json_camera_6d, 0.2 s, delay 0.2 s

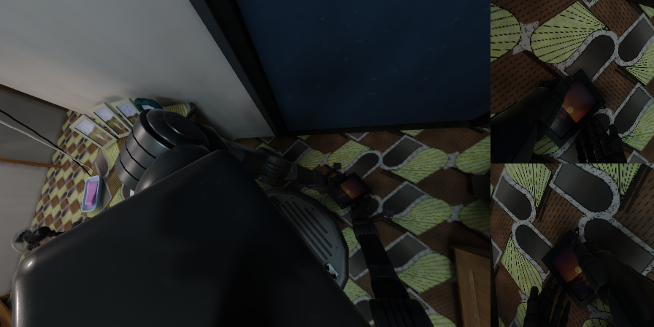R 492 139 776, -21 -66 72, 84 25 48, 29, tips 55 104 74, 27 143 97, 4 153 102, -18 145 97, -40 123 85. L 487 133 783, 79 61 2, -30 42 -86, 30, tips 56 -104 74, 27 -143 97, 3 -155 97, -19 -146 97, -40 -122 85. Base. Head 55 60. Camera 1010, -39 -20 -90
{"right": {"position": [0.492, 0.139, 0.776], "rotation": [0.501, -0.703, -0.504, 0.838, 0.251, 0.484], "gripper": 0.029, "thumb": [0.055, 0.104, 0.074], "index": [0.027, 0.143, 0.097], "middle": [0.004, 0.153, 0.102], "ring": [-0.018, 0.145, 0.097], "little": [-0.040, 0.123, 0.085]}, "left": {"position": [0.487, 0.133, 0.783], "rotation": [0.530, -0.672, -0.517, -0.299, 0.423, -0.856], "gripper": 0.030, "thumb": [0.056, -0.104, 0.074], "index": [0.027, -0.143, 0.097], "middle": [0.003, -0.155, 0.097], "ring": [-0.019, -0.146, 0.097], "little": [-0.040, -0.122, 0.085]}, "base": [0.000, 0.000, 0.000], "head": [0.961, 1.047]}

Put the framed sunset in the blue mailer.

{"right": {"position": [0.490, 0.138, 0.776], "rotation": [0.501, -0.703, -0.504, 0.838, 0.251, 0.484], "gripper": 0.030, "thumb": [0.056, 0.104, 0.074], "index": [0.027, 0.143, 0.097], "middle": [0.004, 0.153, 0.102], "ring": [-0.017, 0.145, 0.097], "little": [-0.040, 0.123, 0.085]}, "left": {"position": [0.488, 0.137, 0.779], "rotation": [0.524, -0.674, -0.521, -0.316, 0.414, -0.854], "gripper": 0.030, "thumb": [0.056, -0.104, 0.074], "index": [0.026, -0.143, 0.097], "middle": [0.004, -0.155, 0.100], "ring": [-0.018, -0.146, 0.097], "little": [-0.040, -0.122, 0.085]}, "base": [0.000, 0.000, 0.000], "head": [0.961, 1.047]}
